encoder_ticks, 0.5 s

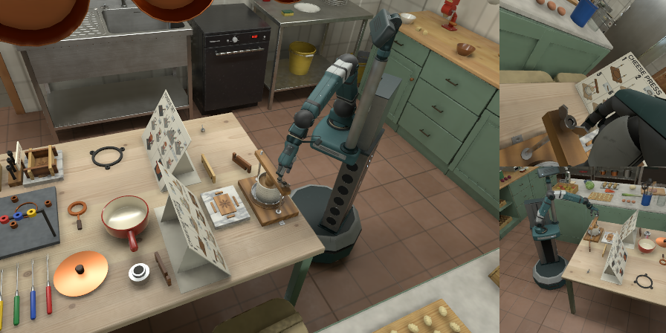R joints -87 24 88 31 0, 75 629 220, 0 0 -100, 4 100 0, 34, tips 15 15 125, 15 83 126, 7 43 74. Torso joints 551. Base. Camera -289 1610 1201, 35 -65 -68, -84 -54 8
1055,2324,3051,2396,2044,34,15,15,125,15,83,126,7,43,74,551,0,0,2048

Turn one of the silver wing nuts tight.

1021,2285,3111,2372,2045,31,15,14,124,15,78,125,7,44,74,551,0,0,2048
